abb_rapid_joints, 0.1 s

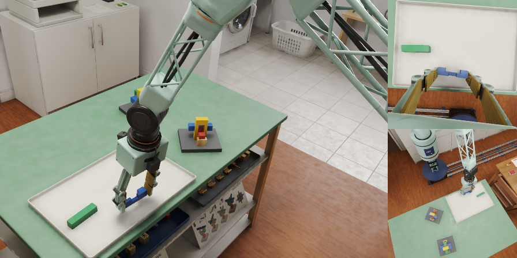R joints -15 50 105 -8 18 -154, 823 199 59, 15 -1 -99, -6 -100 0, 95. Torso joints 164. Camera 215 751 890, 49 -66 -57, -76 -64 9
MoveAbsJ [-15.1,49.7,104.6,-8.4,17.6,-153.6], vmax, fine, tool0;
g_MoveTo 95.0;
Set_torso [163.8];

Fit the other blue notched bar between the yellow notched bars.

MoveAbsJ [-12.7,47.1,104.4,-7.4,20.9,-153.5], vmax, fine, tool0;
g_MoveTo 86.3;
